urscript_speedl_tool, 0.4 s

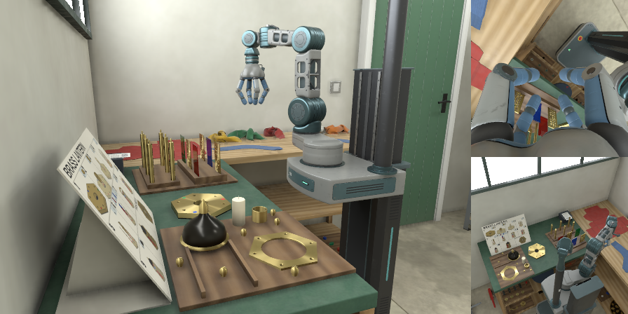R 77 110 1513, 2 100 -3, 23 -3 -97, 53, tips 0 -36 158, 36 0 158, 0 36 158, -36 0 158. Base. Camera 394, 0 24 97, 100 1 0

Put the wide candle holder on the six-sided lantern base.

speedl(in_tool([-0.262, 0.193, 0.041, -0.05, 0.09, 0.22]), a=5)
rq_move(171)
set_thumb([0.000, 0.000, 0.000])
set_index([0.000, 0.000, 0.000])
set_middle([0.000, 0.000, 0.000])
set_ring([0.000, 0.000, 0.000])
set_base([0.000, 0.000, 0.000])
